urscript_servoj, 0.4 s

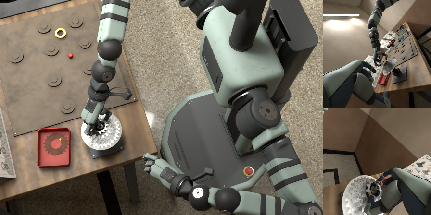R joints 125 17 59 102 32 -4 -24, 502 48 988, -13 21 -97, 85 52 0, 29, tips 13 11 91, 13 69 92, 5 38 54, -8 36 48. L joints 113 100 82 134 37 -23 -93, 388 232 1030, 27 -39 -88, -50 72 -48, 38, tips 13 -5 96, 13 -75 97, 5 -36 62, -8 -34 56. Torso joints 696. Base. Camera 506 592 2453, -13 -35 -93, -95 31 1
servoj([2.1801, 0.2957, 1.0357, 1.7828, 0.5568, -0.0660, -0.4233]) # right
rq_move(162) # right
set_thumb([0.013, 0.011, 0.091]) # right
set_index([0.013, 0.069, 0.092]) # right
set_middle([0.005, 0.038, 0.054]) # right
set_ring([-0.008, 0.036, 0.048]) # right
servoj([1.9698, 1.7468, 1.4276, 2.3325, 0.6450, -0.4061, -1.6207]) # left
rq_move(135) # left
set_thumb([0.013, -0.005, 0.096]) # left
set_index([0.013, -0.075, 0.097]) # left
set_middle([0.005, -0.036, 0.062]) # left
set_ring([-0.008, -0.034, 0.056]) # left
set_torso([0.696])
set_base([0.000, 0.000, 0.0000])

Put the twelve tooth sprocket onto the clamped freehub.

servoj([2.1494, 0.3127, 1.0058, 1.6994, 0.4462, -0.2425, -0.6712]) # right
rq_move(210) # right
set_thumb([0.013, 0.015, 0.090]) # right
set_index([0.014, 0.063, 0.090]) # right
set_thumb([0.013, -0.005, 0.095]) # left
